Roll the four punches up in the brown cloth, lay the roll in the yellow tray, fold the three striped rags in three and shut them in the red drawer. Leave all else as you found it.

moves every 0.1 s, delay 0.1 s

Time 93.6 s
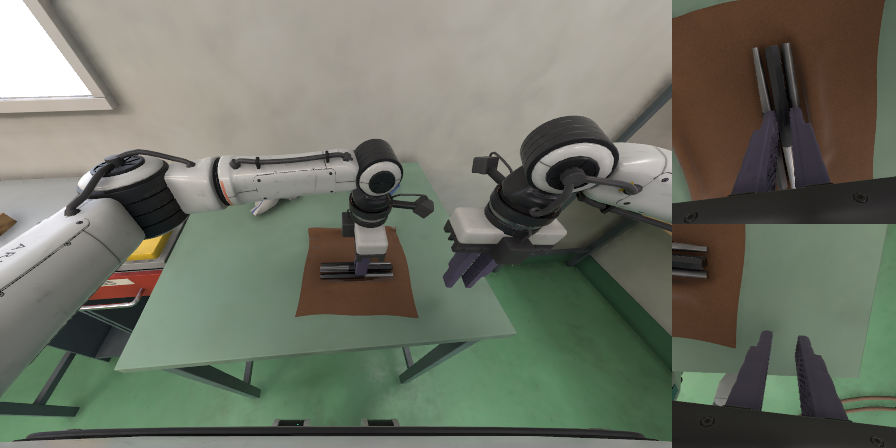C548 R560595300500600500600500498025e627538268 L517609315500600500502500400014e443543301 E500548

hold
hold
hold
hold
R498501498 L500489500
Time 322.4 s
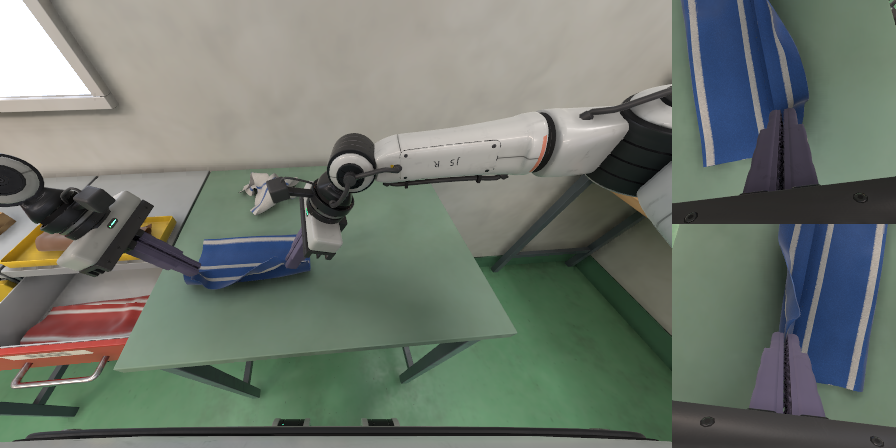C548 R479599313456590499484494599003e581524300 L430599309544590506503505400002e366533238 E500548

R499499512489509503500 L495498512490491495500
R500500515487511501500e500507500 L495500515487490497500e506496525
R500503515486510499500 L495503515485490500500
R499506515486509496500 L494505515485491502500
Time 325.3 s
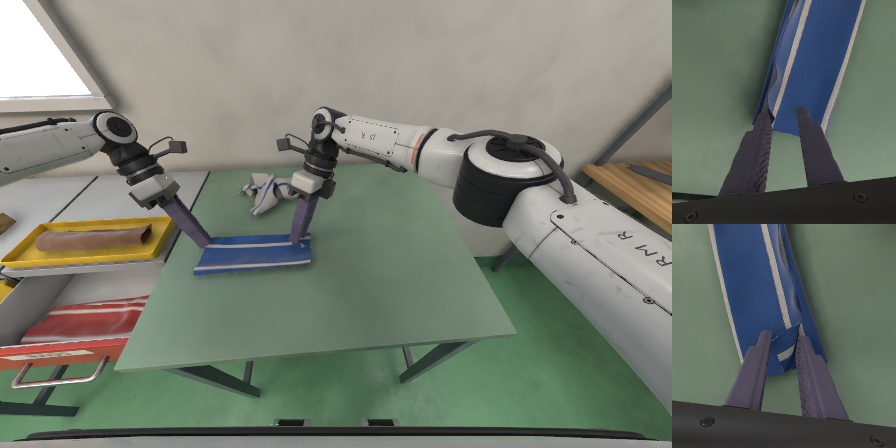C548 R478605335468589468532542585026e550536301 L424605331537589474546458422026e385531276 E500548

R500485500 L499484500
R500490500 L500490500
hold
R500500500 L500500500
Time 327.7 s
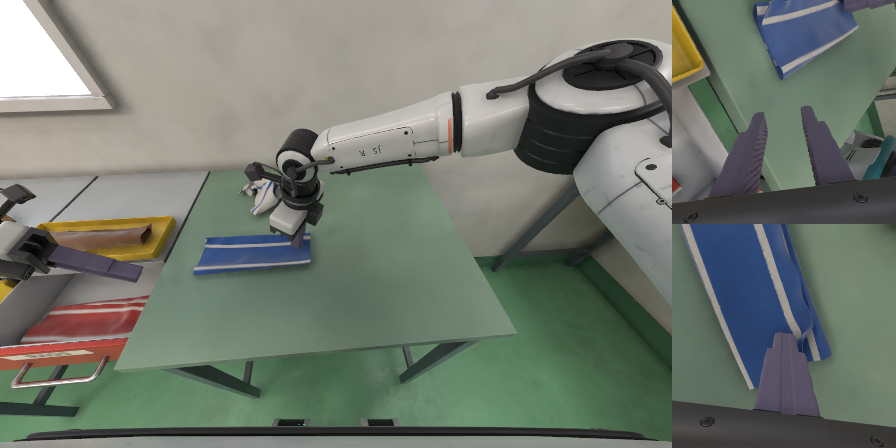C548 R479608333483598512540496592000e557518300 L401599305579561507561423484036e365535231 E500548

R508498513 L484508496490493489500
R508499513 L486510497490493489500
R507498510 L490510498493495491500
R505496507 L494509500496497493500
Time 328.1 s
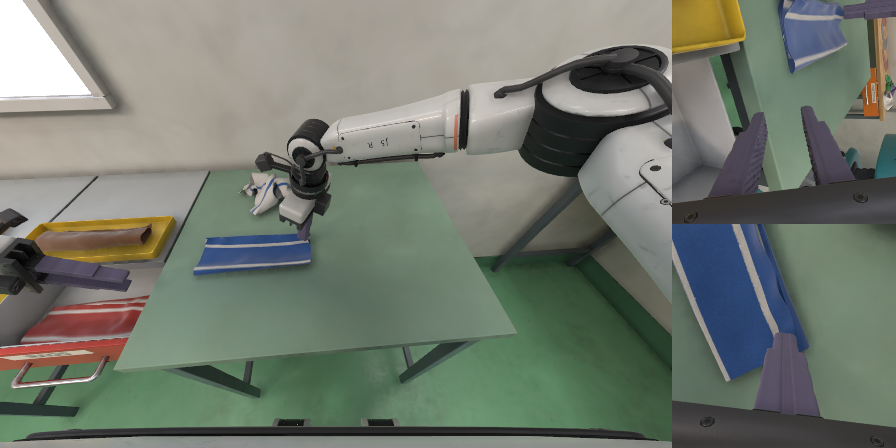C548 R483607338483598512540496592000e560519301 L395603303587548508548412500036e366537237 E500548

R504496506 L498509500497499494500
R502497504 L509514500498499495500
L522518501499499496500
L520513501500500498500
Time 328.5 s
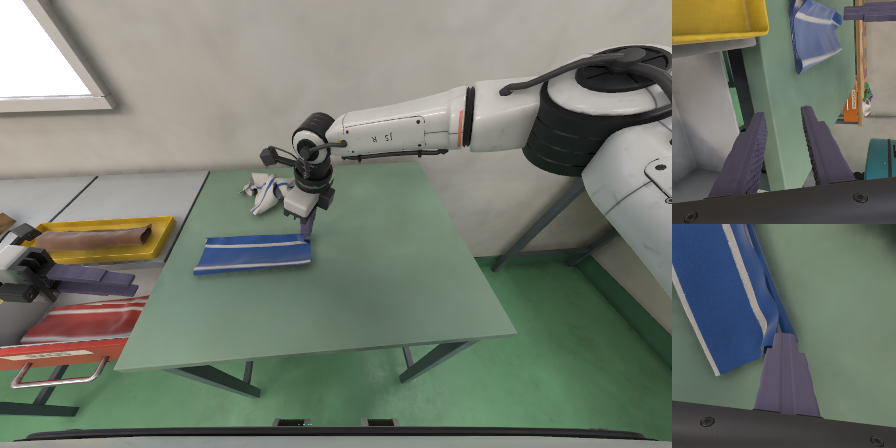C548 R484606340483598512540496592000e560518301 L399609303591541508541409504036e367542241 E500548

R500500500 L508505501
hold
hold
R500493500500496502500
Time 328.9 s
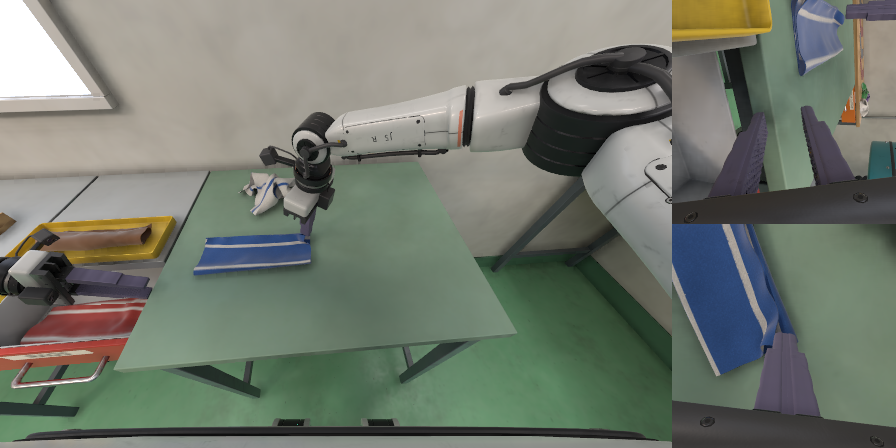C548 R484606340483598512540496592000e560518301 L401610304591541508540409503036e368543241 E500548

R500487500500493504500
R499489499500492505500
R496496498500491506500
R492500496499491506500
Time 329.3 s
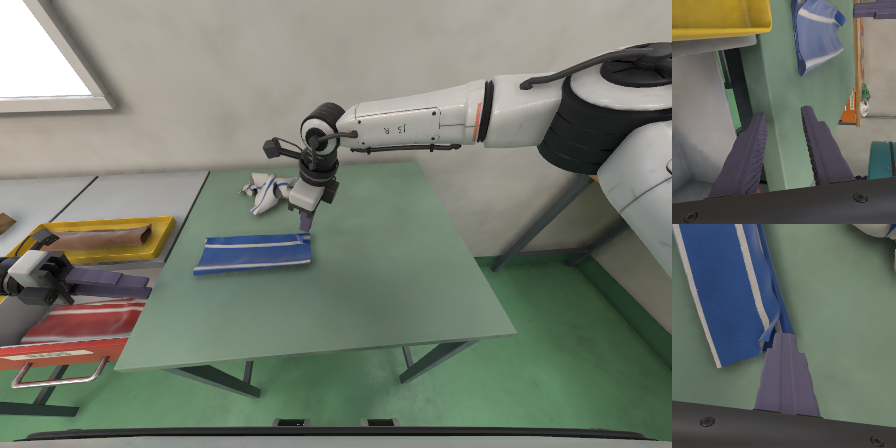C548 R483602339475596510528498596000e566519301 L401610304591541508540409503036e368543241 E500548

R488500494499491506500
R484500492499491507500
R481500491499491507500
R479500490499491507500
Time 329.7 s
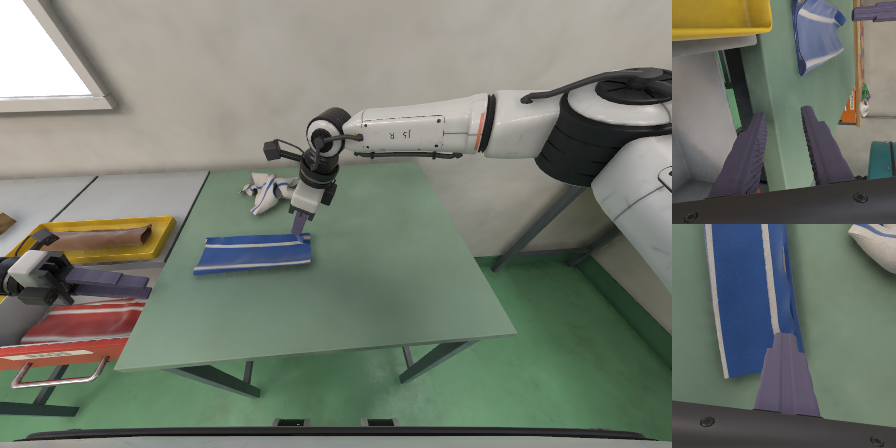C548 R476602336464593504515502599000e566523301 L401610304591541508540409504036e367543241 E500548

R477500489500491507500
R477501490500491507500
R478502491500491506500
R477508492501491506500
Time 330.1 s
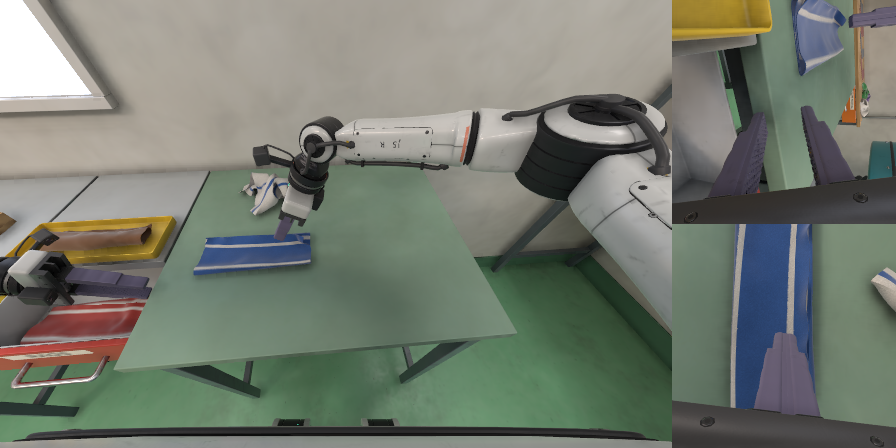C548 R466602332455589498501503600000e564529302 L401610304591541508541409504036e367543241 E500548

R477514493502491506500
R483519495502493504500
R491520498
R497513499
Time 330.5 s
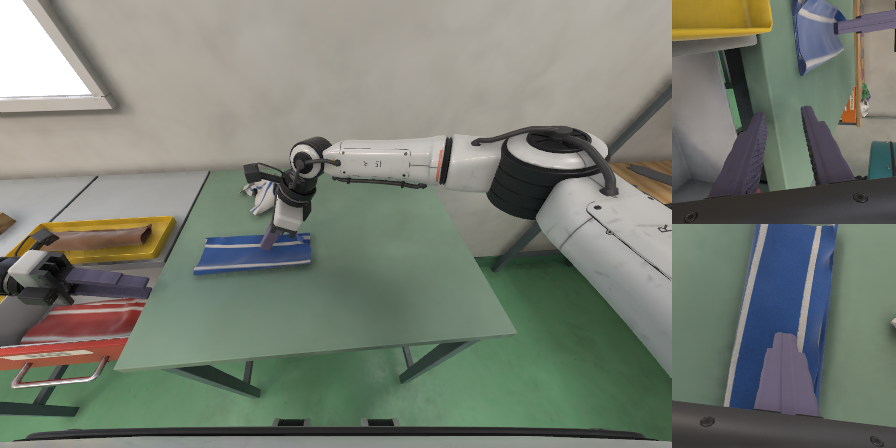C548 R459610329451587495490500600000e559536302 L401610304591541508541409504036e368543241 E500548

R500505500
R500501500501500500500
R500500500
hold
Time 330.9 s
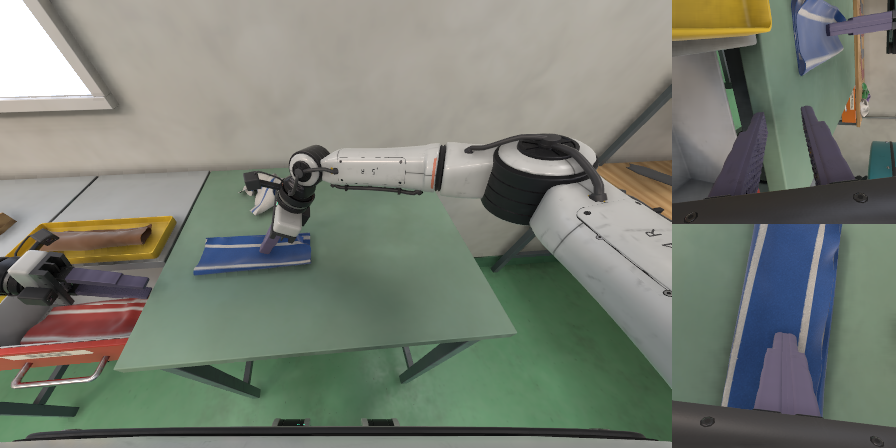C548 R459611329450587496490499600000e559537302 L401610304591541508540409504036e368543241 E500548

hold
R500501500
R499501499
R494501493
R489501485
R485501475e491491500
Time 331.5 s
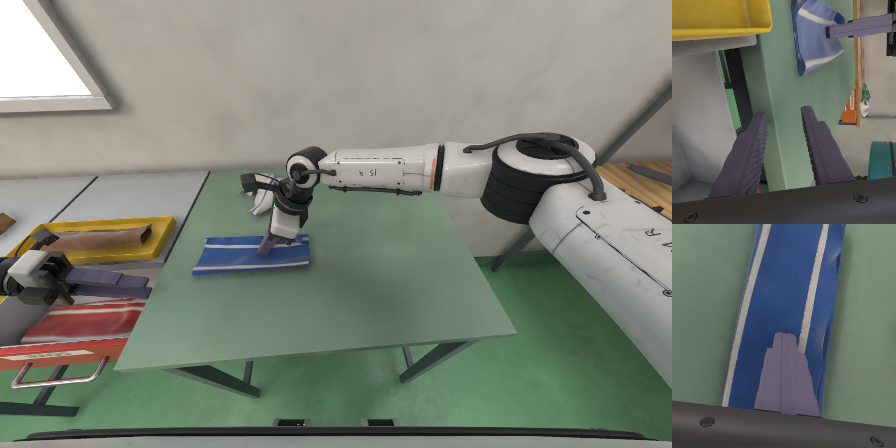C548 R456611326450587496491500600000e558536302 L401610304591541508540409504036e367543241 E500548

R483501469
R481501466
R481501466
R481501473499501500500
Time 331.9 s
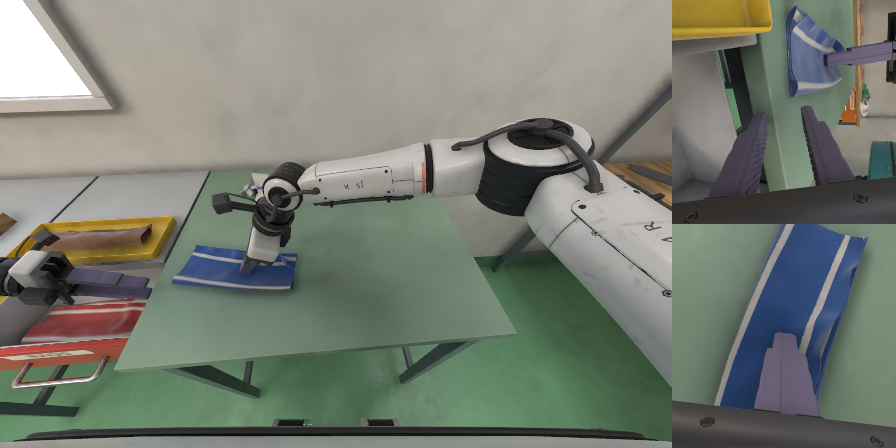C548 R448611312450587496491499600000e553532301 L401611304591541508540409504036e368543241 E500548

R481501483
R482501492
R483501497
R485501499
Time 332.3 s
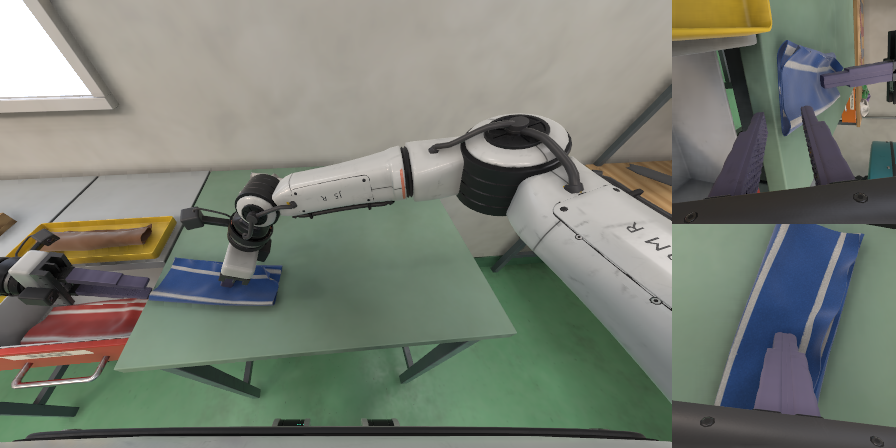C548 R441611307451587496492500600000e545532300 L401610304591541508541409504036e367543241 E500548

R487501499
R489501500
R489501500
R489501500
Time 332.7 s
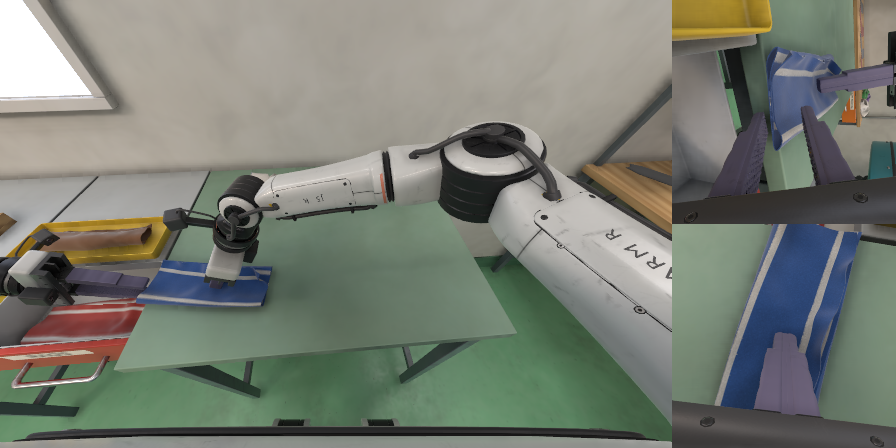C548 R435611307450587496491500600000e541533299 L401610304591541508541409503036e367543241 E500548

R490501500
R493501500
R495501500
R497501501
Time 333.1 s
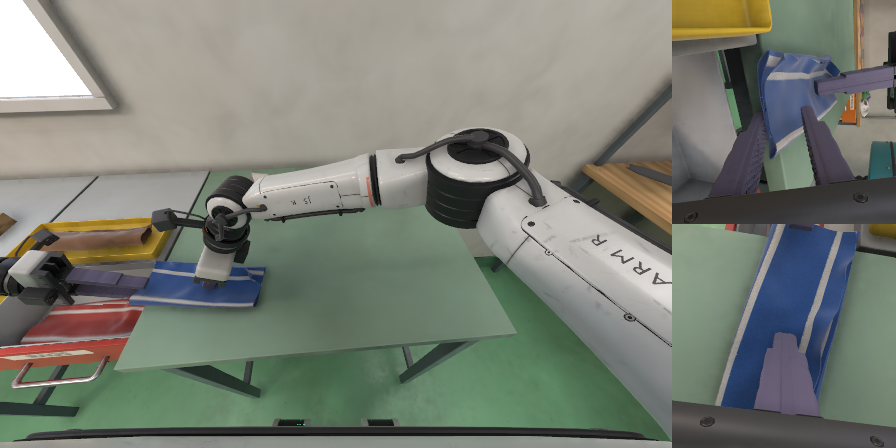C548 R432611306450587496491500600000e537534298 L401610304591541508541409503036e367543241 E500548

hold
hold
L499501505500500500497e501507503
L499503509
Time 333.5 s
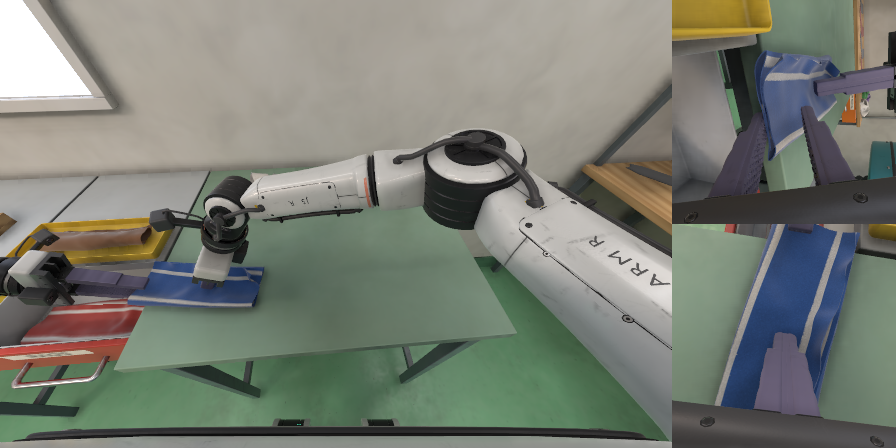C548 R432611306450587496491500600000e537534298 L401610305591541508541409503036e368544242 E500548

L499504509500500500490
L498503509500500500478
L497503506
L498503503500500500492e502507502
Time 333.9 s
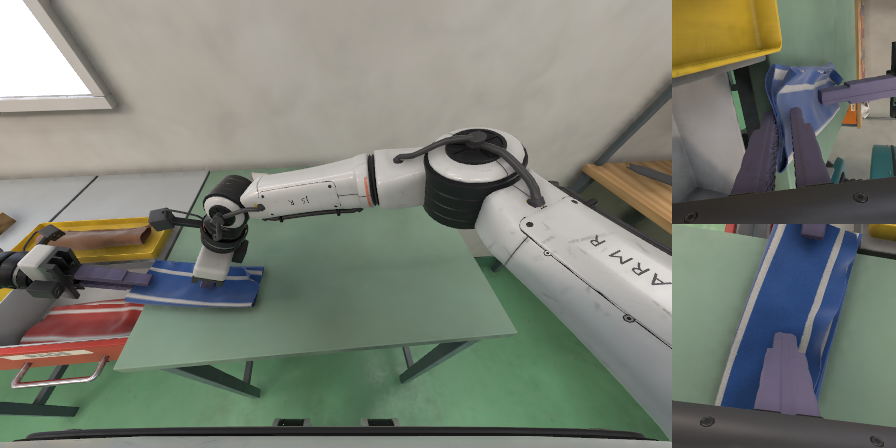C548 R432611306450587496491500600000e537534298 L400612308591541508540409504014e369546245 E500548

L497503501
L497503499
L498502500
hold
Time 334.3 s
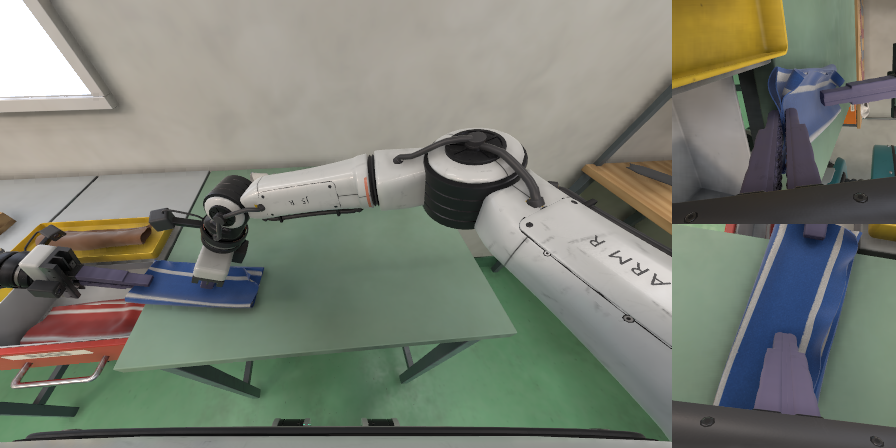C548 R432611306450587496491500600000e537534298 L400612308591540508540408503005e369548246 E500548

hold
L499502500500500501490
hold
L499502500
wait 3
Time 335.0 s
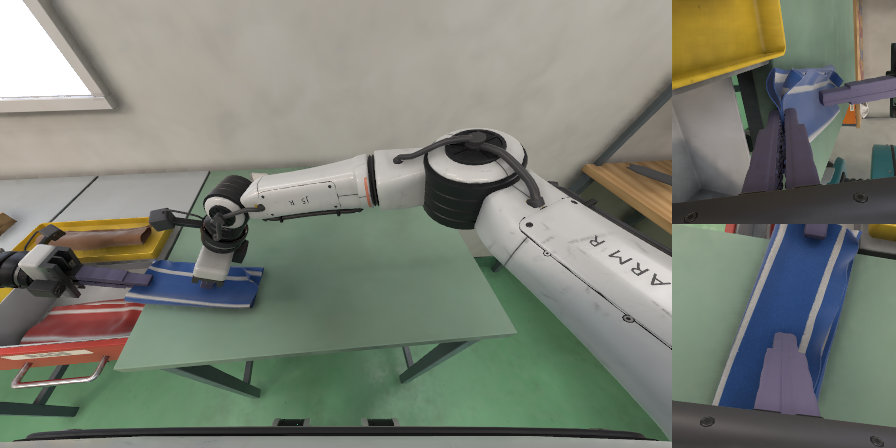C548 R432611306450587496491500600000e537534298 L400612308591540508540408503004e369548246 E500548

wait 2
R504489502 L498502500e500503497
R510478504 L498499499
R515476507501500501500 L497498498
R520480507501500502510 L496496498
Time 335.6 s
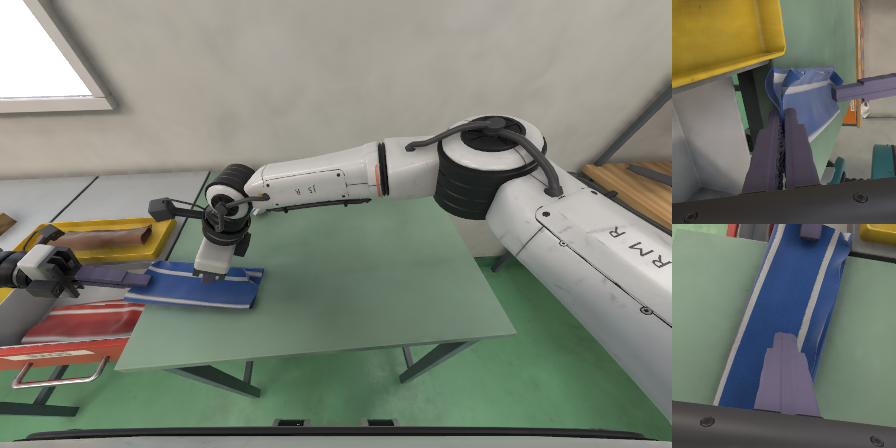C548 R436604308450586496492499600000e542529299 L399612308591541508541409503004e369549244 E500548

R525482509501501503507 L490494497499498502500
R529484510501501504508 L482494495499496504500
R533486511501501505500 L477495493500495506500
R536487513502501505506 L476497493500495506500
